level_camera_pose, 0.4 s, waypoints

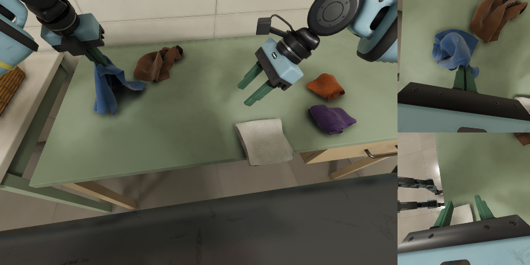R 126 311 317, -51 86 -7, -15 -1 99, 51. L -281 289 418, 4 95 30, 99 -8 12, 2. Base. Head -8 58. Camera 1281, 0 85 53, 100 0 0
R532578329449586493485499599051 L430572355504595530599492512002 B500500500 E500500

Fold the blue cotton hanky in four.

R531576330440580491485499599051 L437560348513595527599486503000
